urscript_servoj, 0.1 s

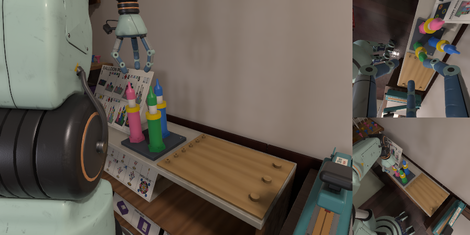R joints -54 9 99 -7 67 58, 269 355 334, 0 0 -100, 100 -2 1, 59, tips 0 -38 147, 32 18 147, -32 18 147. Torso joints 284. Base. Camera -22 -268 448, 52 75 -40, 81 -59 -5
servoj([-0.9475, 0.1641, 1.7265, -0.1178, 1.1770, 1.0096])
rq_move(150)
set_thumb([0.000, -0.038, 0.147])
set_index([0.032, 0.018, 0.147])
set_middle([-0.032, 0.018, 0.147])
set_torso([0.284])
set_base([0.000, 0.000, 0.0000])

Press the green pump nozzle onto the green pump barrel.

servoj([-0.9731, 0.1342, 1.7624, -0.1175, 1.1764, 1.0354])
rq_move(130)
set_thumb([0.000, -0.043, 0.146])
set_index([0.037, 0.022, 0.146])
set_middle([-0.037, 0.021, 0.146])
